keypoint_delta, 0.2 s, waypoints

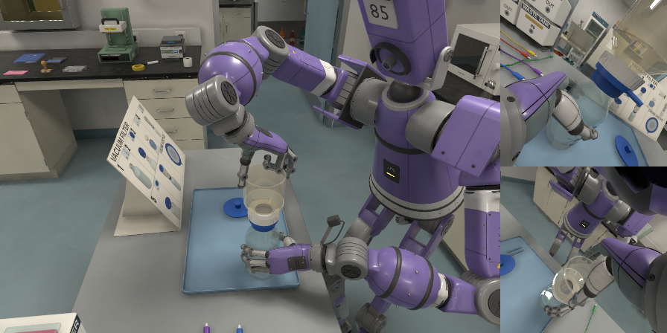R 30 415 582, 1 100 0, 93 -1 38, 85, tips 15 -4 125, 25 96 125, 7 97 125, -10 43 56. L 26 619 587, -53 34 78, 83 0 56, 78, tips 15 0 124, 21 -92 125, 4 -94 125, -13 -94 121. Base. Camera 712, 0 56 83, 100 0 0

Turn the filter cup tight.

R500500500494498498503501499t500499500i500501500m500501500r500500500 L501500501486501491508500504t500499500i500501500m500501500r500501500 B500500500
